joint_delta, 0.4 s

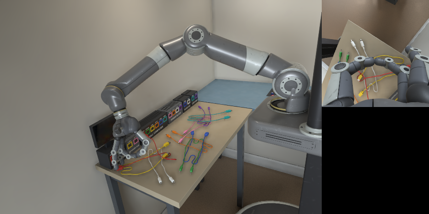R joints -16 59 36 70 -35 85 -10, 505 435 95, -39 11 -91, 80 53 -28, 0, tips 0 -14 157, 30 90 178, 0 7 159, -30 90 178. Torso joints 746. Base. Camera -143 940 653, 63 -67 -40, -76 -64 -13

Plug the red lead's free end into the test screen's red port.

R477511490467462526445518t500489501i500527485m500514501r500528484
